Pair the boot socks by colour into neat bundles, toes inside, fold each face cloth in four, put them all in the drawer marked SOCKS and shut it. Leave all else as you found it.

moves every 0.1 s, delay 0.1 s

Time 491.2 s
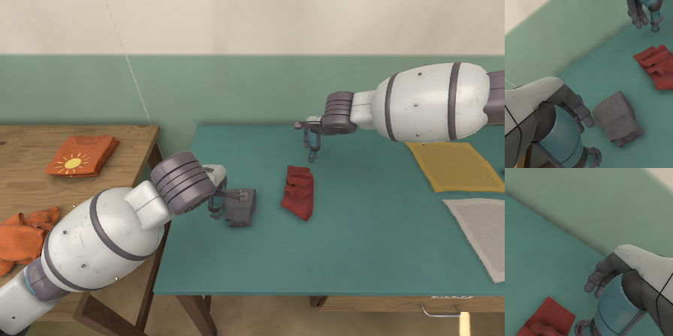C546 R546642404500600500504500600050t521523653i530593655m505593654e625535311 L474634346500600500500500400036t521470653i530414654m506414654e380625270 E500546

R489509497 L477491498
R490507498500502500500 L475490499e477486492
R492508498500503500500 L472491499
R493508498 L472492499
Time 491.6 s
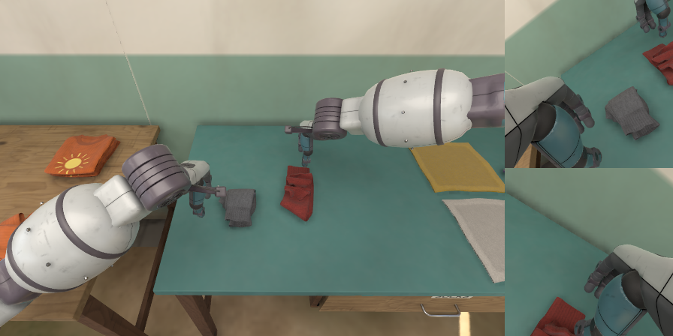C546 R542645403500600500508500600050t521523653i530593655m505593654e622538313 L464630345500600500500500400036t521470653i530414654m506414654e370620266 E500546

R495507498500502500500 L474494499
R497505499 L477496500
R499504499500501500500 L483498500
R500503500 L488498500
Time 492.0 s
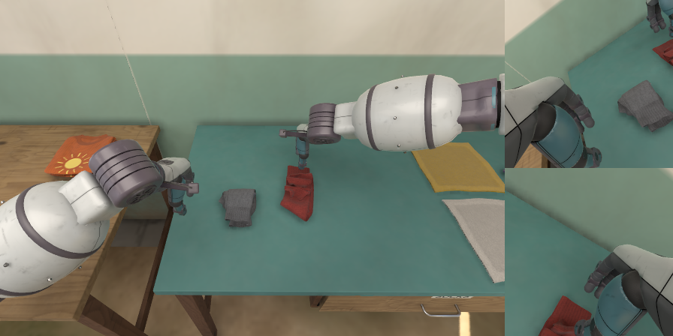C546 R541647403500600500510500599050t521523653i530593655m505593654e621539314 L454628345500600500500500400036t521470653i530414654m506414654e363615260 E500546

L495499500
hold
hold
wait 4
R500503500500501500500t500503500i500496500m500497500
